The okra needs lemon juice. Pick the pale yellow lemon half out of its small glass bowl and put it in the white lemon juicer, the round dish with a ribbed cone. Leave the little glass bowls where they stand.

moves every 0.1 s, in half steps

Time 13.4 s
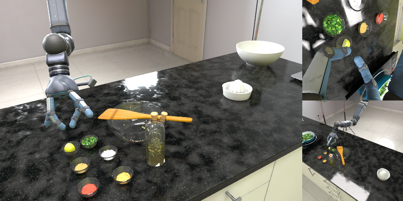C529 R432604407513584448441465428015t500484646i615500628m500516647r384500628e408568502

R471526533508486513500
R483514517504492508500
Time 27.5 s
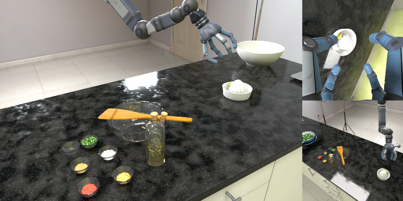C529 R578584507559574468508455411088t500448647i554500647m500551647r446500647e490569557

R479482505496500495500t500488500i510500500m500513500r490500500e510500524
R488494503t500488500i511500500m500512500r488500500e510496517
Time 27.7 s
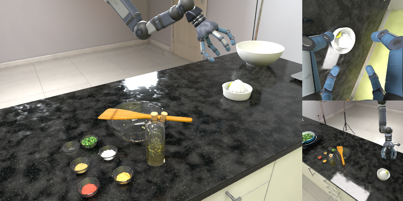C529 R576582508561572467507454412103t500440647i560500647m500559647r440500647e491569560

Rt500488500i512500500m500512500r488500500e505496506
R501504496t500488500i512500500m500512500r488500500
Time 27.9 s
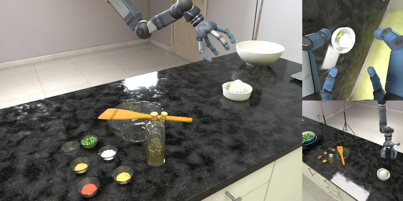C529 R575582509561572467507453412118t500433647i566500647m500566647r433500647e491569561

Rt500489499i512500499m500512499r488500499
Rt500490500i512500499m500512499r489500499
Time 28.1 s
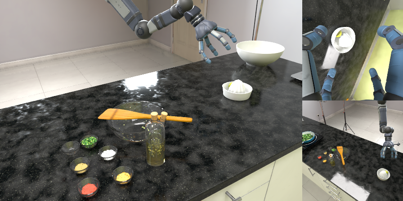C529 R575582508561572467507453412132t500425647i574500647m500574647r426500647e491569561

Rt500490500i512500499m500512499r489500499
Rt500491500i509500500r491500500
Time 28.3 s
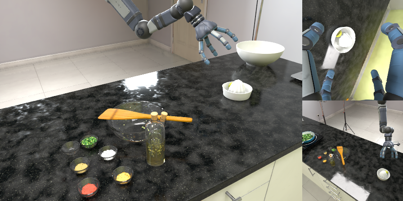C529 R575582508561572467507453412147t500419647i581500646m500581647r419500646e491569561

Rt500495500
hold
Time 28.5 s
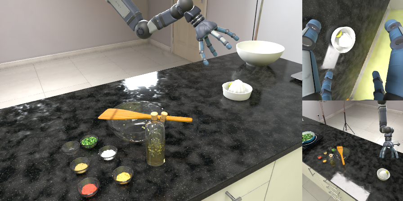C529 R575582508561572467507453412150t500414647i586500646m500586646r414500646e491569561

hold
hold
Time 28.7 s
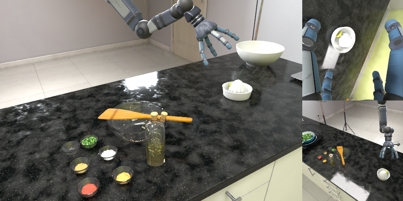C529 R575582508561572467507453412150t500414647i586500647m500586646r413500646e491569561

hold
hold
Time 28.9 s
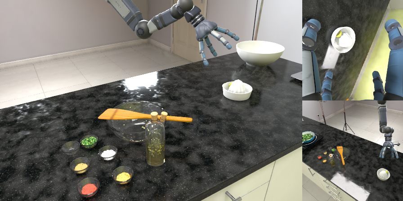C529 R575582508561572467507453412150t500414647i586500647m500586646r414500646e491569561

hold
hold
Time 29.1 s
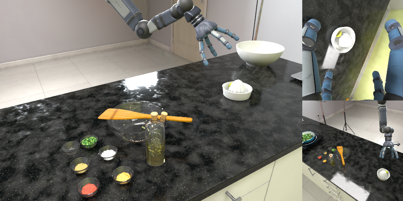C529 R575582508561572467507453412150t500414647i586500647m500586646r414500646e491569561

hold
hold
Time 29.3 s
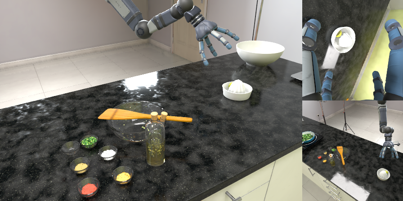C529 R575582508561572467507453412150t500414647i586500647m500586646r414500646e491569561

done
